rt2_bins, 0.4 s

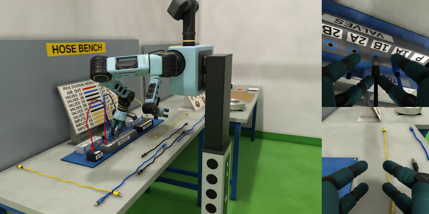R 323 -257 103, 2 -92 -39, -100 -2 0, 20, tips 19 -18 131, 19 18 131, -19 18 131, -19 -18 131. L 430 139 93, 31 11 -94, -34 94 0, 40, tips 19 29 131, 19 -28 131, -19 -9 131, -19 10 132. Base. Camera -376 1221 574, 42 -87 -25, -90 -43 -2

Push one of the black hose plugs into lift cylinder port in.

0 128 128 128 128 128 128 210 128 128 128 128 128 128 128 128 128 128 128 128 122 126 127 128 128 130 163 128 128 128 128 128 128 128 128 128 128 128 128 128 128 128
